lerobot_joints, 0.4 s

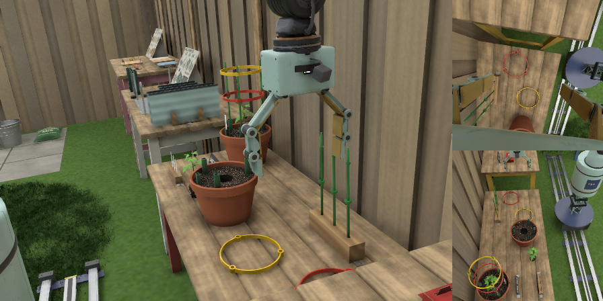R joints 89 37 114 0 29 -90, 37 -692 365, 0 0 -100, 0 100 0, 176. Torso joints 149. Base. Camera -656 -320 699, 90 -28 -35, -33 -94 -8
{"j1.pos": 89.5, "j2.pos": 36.6, "j3.pos": 114.3, "j4.pos": 0.3, "j5.pos": 29.2, "j6.pos": -89.7, "grip.pos": 100, "t1.pos": 149.2, "forward.pos": 0.0, "left.pos": 0.0, "turn_left.pos": 0.0}

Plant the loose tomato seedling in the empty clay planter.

{"j1.pos": 89.4, "j2.pos": 36.6, "j3.pos": 114.2, "j4.pos": 0.0, "j5.pos": 29.2, "j6.pos": -89.3, "grip.pos": 100, "t1.pos": 149.2, "forward.pos": 78.3, "left.pos": -0.6, "turn_left.pos": 0.0}
